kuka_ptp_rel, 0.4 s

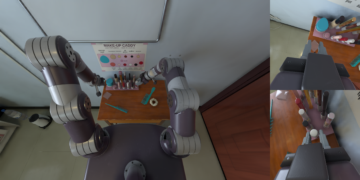R joints -3 51 23 71 -119 -44 55, 549 -24 836, 9 61 -79, 99 -17 -2, 31. L joints 12 31 -3 133 -21 -9 15, 465 261 925, 46 4 -89, 10 -100 0, 27. Torso joints 686. Base. Head 0 57. Camera 13 1 1548, 54 0 -84, 0 -100 0

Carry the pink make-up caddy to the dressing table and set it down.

R: PTP_REL {A1 0.86, A2 -1.92, A3 -0.15, A4 1.46, A5 -0.97, A6 -0.75, A7 0.39}
L: PTP_REL {A1 -1.93, A2 -0.47, A3 0.77, A4 -2.58, A5 9.39, A6 0.02, A7 -7.85}
L: GRIP(32.2)
